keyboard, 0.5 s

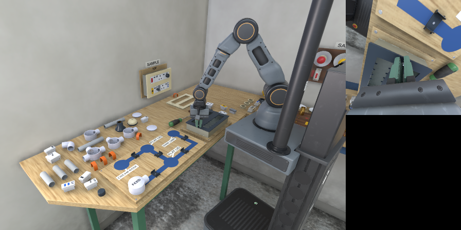R 141 558 961, 0 100 0, -100 0 2, 8. Base. Camera 626, 0 46 89, 100 0 0

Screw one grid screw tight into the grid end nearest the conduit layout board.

> e57 x8
